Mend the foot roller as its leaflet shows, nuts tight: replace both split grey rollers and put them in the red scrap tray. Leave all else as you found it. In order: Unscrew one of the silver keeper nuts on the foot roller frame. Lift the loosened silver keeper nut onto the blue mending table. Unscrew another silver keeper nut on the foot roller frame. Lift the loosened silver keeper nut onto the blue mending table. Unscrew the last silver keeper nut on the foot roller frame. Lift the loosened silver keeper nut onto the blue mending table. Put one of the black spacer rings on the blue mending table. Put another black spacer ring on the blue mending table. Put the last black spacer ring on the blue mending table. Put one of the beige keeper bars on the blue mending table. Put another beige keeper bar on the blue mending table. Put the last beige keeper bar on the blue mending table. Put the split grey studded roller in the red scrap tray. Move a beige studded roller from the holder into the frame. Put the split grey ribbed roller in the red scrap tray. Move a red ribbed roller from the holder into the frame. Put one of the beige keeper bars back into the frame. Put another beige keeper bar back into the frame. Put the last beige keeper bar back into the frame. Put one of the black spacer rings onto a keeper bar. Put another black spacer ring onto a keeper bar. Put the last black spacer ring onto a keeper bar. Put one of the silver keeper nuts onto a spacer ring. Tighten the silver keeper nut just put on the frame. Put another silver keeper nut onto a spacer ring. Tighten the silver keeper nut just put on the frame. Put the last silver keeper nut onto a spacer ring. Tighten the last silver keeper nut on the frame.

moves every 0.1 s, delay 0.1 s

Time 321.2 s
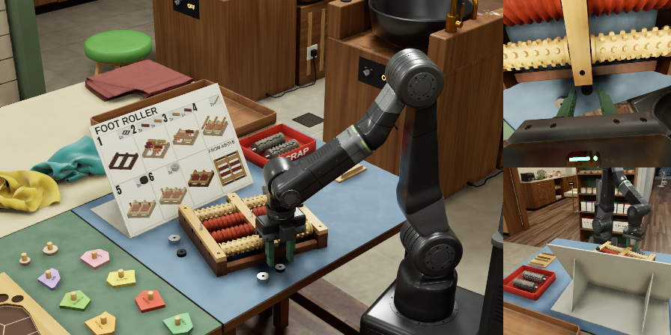C529 R514789646500600500591500542040e580667641

R501508500500500500471
R501504500
hold
hold
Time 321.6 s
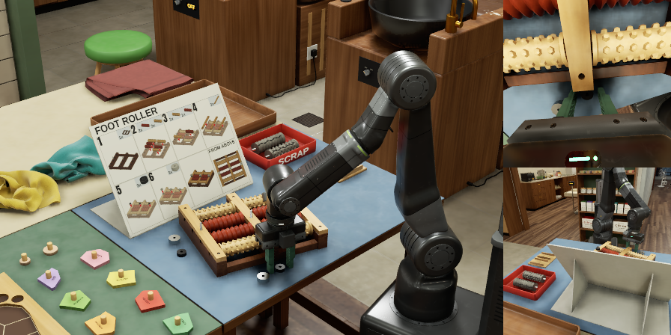C529 R514793646500600500591500542040e579668641

R500499501
hold
hold
hold
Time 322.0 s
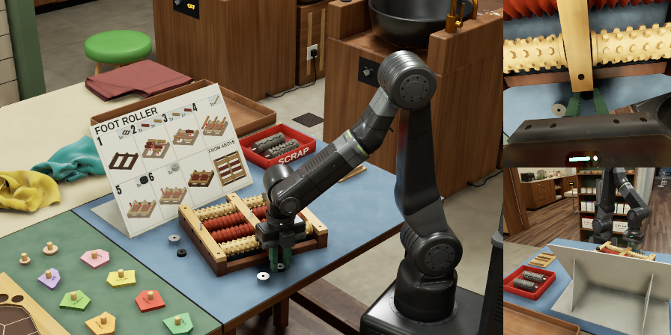C529 R514792646500600500591500542021e579668641

R500490500
R500478500
R501466500
R500460502
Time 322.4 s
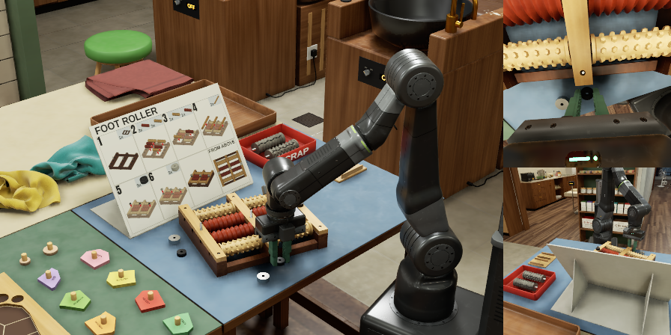C529 R514784646500600500591500542021e586666642

R495465514
R488473527
R481482540
R477490548
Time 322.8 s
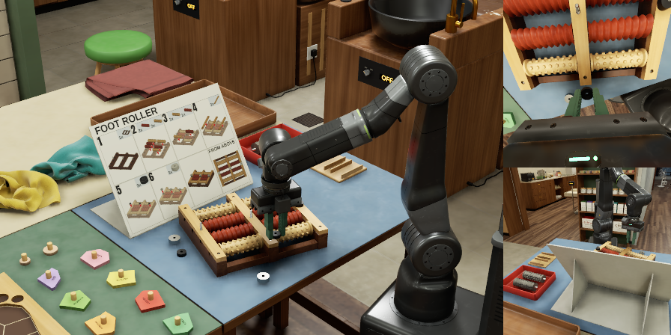C529 R509771657500600500591500542021e588666644

R476495552
R477499551
R480503543
R485506532
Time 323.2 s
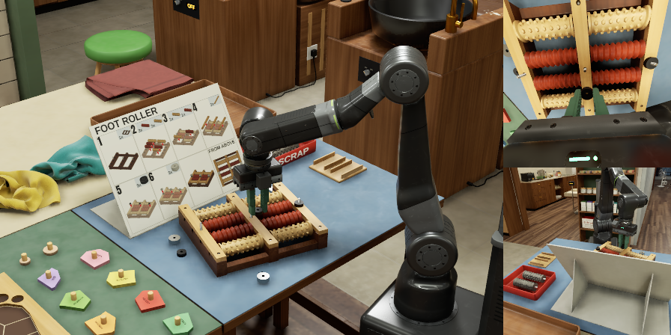C529 R499770678500600499591500542021e575669649

R493504517501499501500
R498501505
R501500500
hold
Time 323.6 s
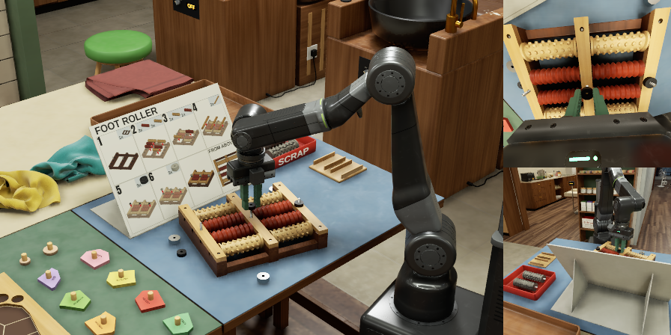C529 R497771683500600500591500542021e572670651

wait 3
R501499499
hold
R501499500
hold
hold
R501501500
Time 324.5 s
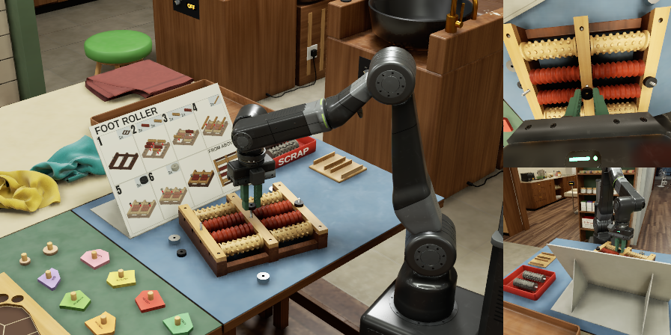C529 R497771683500600500591500542021e573669651

R501504500
R501507501
R501510500
R501513500
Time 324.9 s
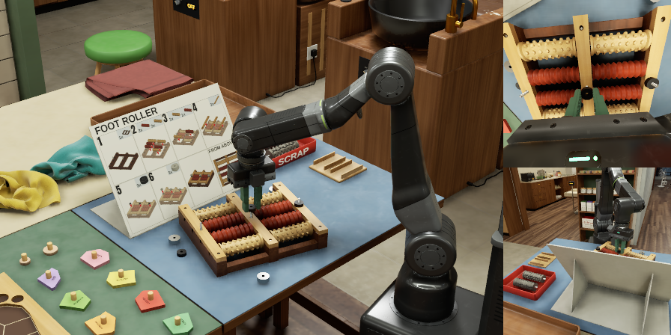C529 R497774683500600500591500542021e571670651

R501513500
R501508500
hold
hold
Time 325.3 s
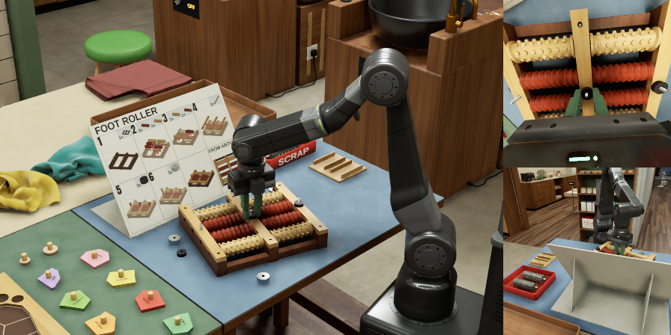C529 R497778683500600500591500542021e569671651

hold
R501500500500500500514
hold
hold
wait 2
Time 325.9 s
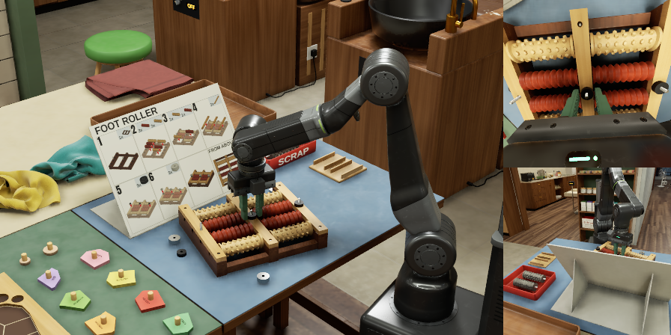C529 R497778683500600500591500542035e569671651

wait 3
R500494500
R500487500
R501481500
R499478499500497500505
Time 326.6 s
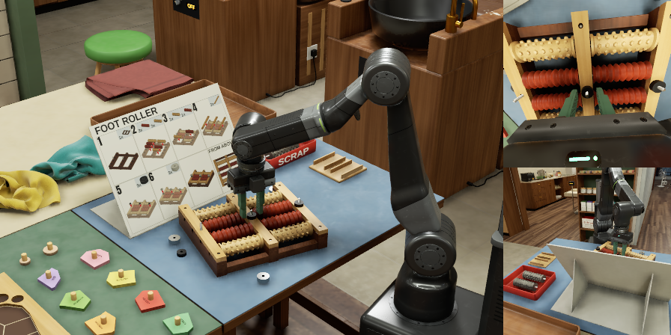C529 R497776683500600500591500542035e570670651

R485477492500483500500
R469478485500466500500
R456487479500453500500
R448497475500446500500
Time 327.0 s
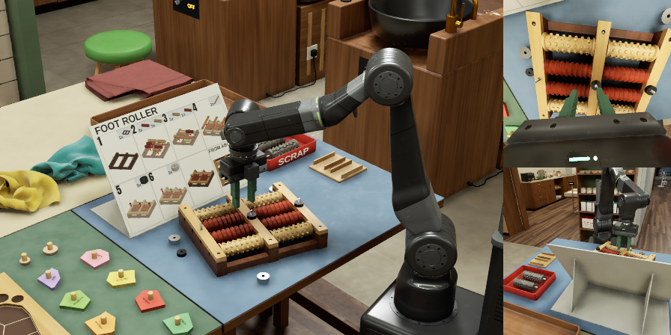C529 R487765678500600500570500572038e566671650

R446509474500443500500
R448518475500443500500
R454529477500443500500
R462538481500444501500
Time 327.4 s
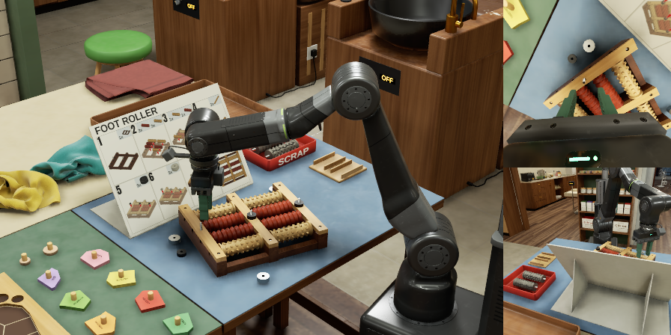C529 R466769668500600500501500600040e551678647

R476540488500449501500
R488536494500458501500
R497521499499476501500
R501506500
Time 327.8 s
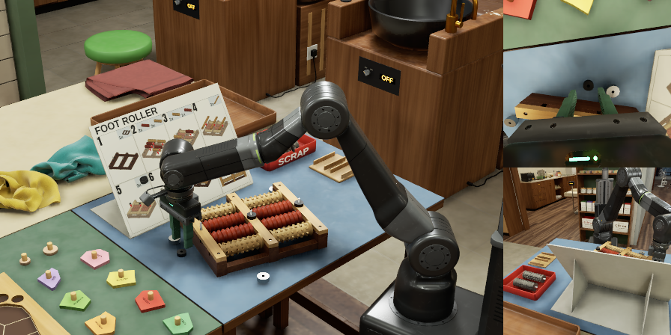C529 R454787662500600500428500570040e536688645

hold
R501499500
hold
hold
R501500500
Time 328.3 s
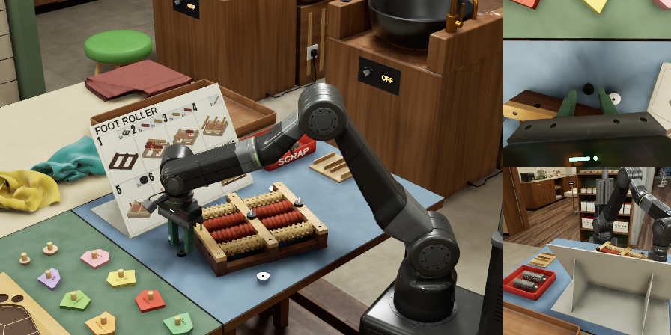C529 R454788662500600500427500568040e536688645

R501505500
R501510500
R501511500
R502508500500500500471
